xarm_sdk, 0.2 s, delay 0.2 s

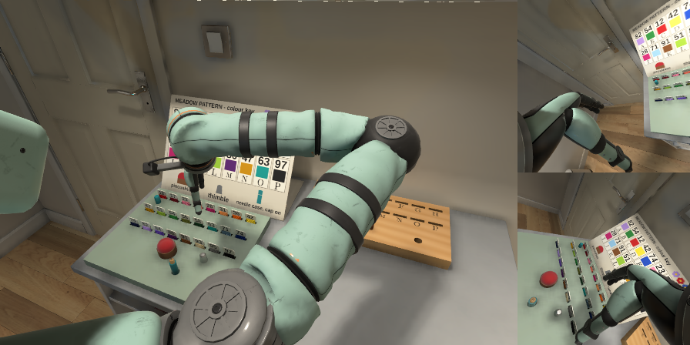R 461 -187 206, -12 5 -99, 99 -1 -12, 81, tips 13 -10 103, 20 89 104, 6 90 105. L 447 123 344, 0 1 -100, -98 -19 0, 81, tips 13 10 103, 18 -89 104, 3 -90 105. Base. Camera -72 -242 639, 80 -12 -59, -18 -98 -5
right.set_servo_cartesian([461.3, -187.5, 206.5, -173.0, -2.9, 89.0])
right.set_gripper_position(850)
right.move_thumb(12.7, -10.4, 103.3)
right.move_index(19.8, 88.9, 104.3)
right.move_middle(5.6, 89.6, 105.3)
left.set_servo_cartesian([447.1, 123.4, 344.1, -179.9, 0.3, -79.2])
left.set_gripper_position(850)
left.move_thumb(12.7, 10.3, 103.3)
left.move_index(17.8, -89.0, 104.3)
left.move_middle(3.4, -89.5, 105.3)
base.move(0.0, 0.0, 0.0)

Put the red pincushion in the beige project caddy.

right.set_servo_cartesian([464.8, -120.1, 203.2, -179.5, -0.2, 90.1])
right.move_thumb(12.6, -10.3, 103.3)
left.set_servo_cartesian([446.5, 124.1, 344.3, -179.9, 0.3, -79.2])
